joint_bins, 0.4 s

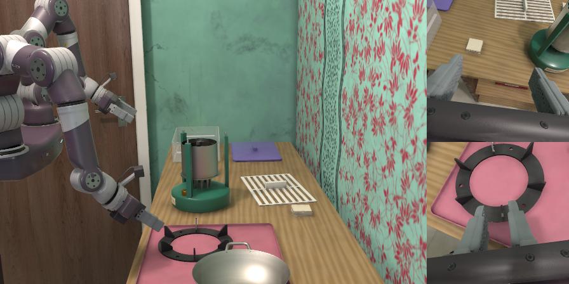R joints 33 22 66 83 113 44 11, 457 -279 95, 67 33 -67, 44 -90 0, 30. L joints 54 -9 42 135 120 48 9, 349 337 270, 82 2 -58, -2 -100 -5, 94. Torso joints 784. Base. Camera 540 -1498 602, 6 97 -24, 100 -7 -2

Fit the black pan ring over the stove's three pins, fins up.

128 137 130 120 131 130 124 82 128 128 128 128 128 128 128 255 128 128 128 128
